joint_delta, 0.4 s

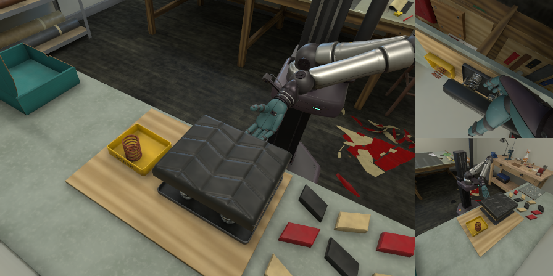R joints -73 61 -91 138 152 38 84, 514 -93 114, 89 -36 28, 26 -9 -96, 96, tips 15 -9 124, 21 103 125, 4 103 126, -13 101 121, -28 101 104. Torso joints 566. Base. Camera 1114 38 689, -63 -27 -73, -43 90 4

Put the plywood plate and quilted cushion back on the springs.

R291417301604372432493500t500499500i500501500m500501500r500504500l500503499 B500500500
